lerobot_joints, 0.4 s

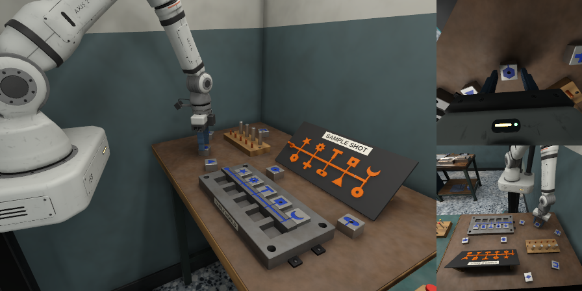R joints -35 46 110 0 23 -119, 471 282 39, 0 0 -100, 44 90 0, 51. Torso joints 584. Base. Camera 352 -566 400, 18 90 -40, 98 -22 -4
{"j1.pos": -34.5, "j2.pos": 45.8, "j3.pos": 110.5, "j4.pos": -0.2, "j5.pos": 23.5, "j6.pos": -119.4, "grip.pos": 46, "t1.pos": 584.1, "forward.pos": 0.0, "left.pos": 0.0, "turn_left.pos": 0.0}

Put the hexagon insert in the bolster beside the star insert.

{"j1.pos": -34.6, "j2.pos": 47.1, "j3.pos": 110.1, "j4.pos": -0.3, "j5.pos": 22.6, "j6.pos": -119.3, "grip.pos": 10, "t1.pos": 584.2, "forward.pos": -0.1, "left.pos": 0.0, "turn_left.pos": 0.0}
